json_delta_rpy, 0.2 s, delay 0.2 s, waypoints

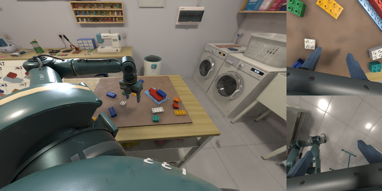R 302 -413 229, 0 0 -100, 0 -100 0, 110. L 335 389 77, 7 3 -100, 35 -94 0, 62. Base. Head 45 41. Camera 89 59 457, 53 53 -66, 71 -71 0

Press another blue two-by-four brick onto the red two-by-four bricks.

{"right": {"position": {"x": -0.1, "y": 0.0, "z": 0.0}}, "left": {"position": {"x": -58.2, "y": 22.1, "z": -7.1}, "rotation": {"roll": -1.2, "pitch": 2.5, "yaw": -17.2}}, "base": {"forward": 0.1, "left": -0.1, "turn_left": 0.0}, "head": {"pan": -0.2, "tilt": 0.0}}
